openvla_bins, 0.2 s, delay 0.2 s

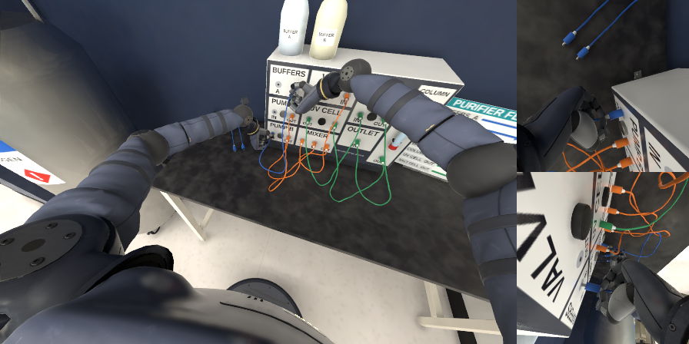R 104 -272 597, -70 -53 48, -3 69 72, 0, tips 16 36 106, 19 52 108, 6 45 63, -10 43 56, -22 42 51. L 61 -145 786, 87 11 49, 48 -43 -76, 0, tips 17 -38 106, 19 -51 108, 6 -45 63, -10 -43 56, -22 -42 51. Base. Head 21 52. Camera 615, 0 -62 -78

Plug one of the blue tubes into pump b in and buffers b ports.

130 128 127 128 128 128 0 128 128 128 128 128 128 128 128 128 128 128 128 128 128 128 128 128 128 128 128 128 1 128 128 128 128 128 128 128 128 128 128 128 128 128 128 128 128 128 128 128 128
